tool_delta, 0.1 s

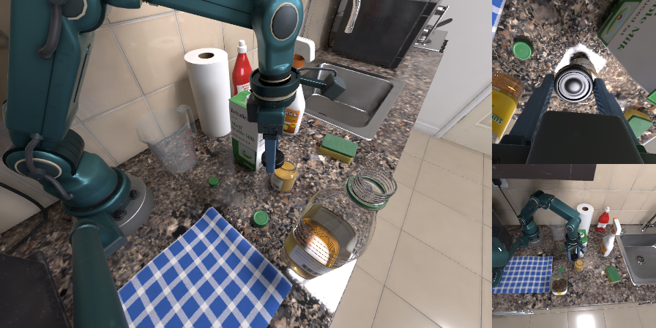R 56 278 250, 10 99 2, 22 -4 97, 49. Camera 1311, 0 77 64, 100 0 0

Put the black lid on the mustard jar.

R492505504500501500490
